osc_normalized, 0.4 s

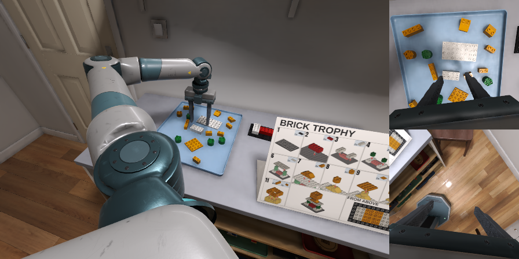R 440 -279 247, 0 0 -100, 0 -100 0, 128. L 358 682 70, 0 0 -100, 77 -63 1, 68. Base. Head 68 41. Camera 85 79 592, 28 70 -66, 93 -38 0

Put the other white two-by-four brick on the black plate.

[0.000, 0.000, 0.000, 0.000, 0.000, 0.000, -1.00, -0.045, 0.017, -0.102, -0.002, -0.003, -0.284, -0.07, 0.000, 0.000, 0.000, 0.000, 0.000]
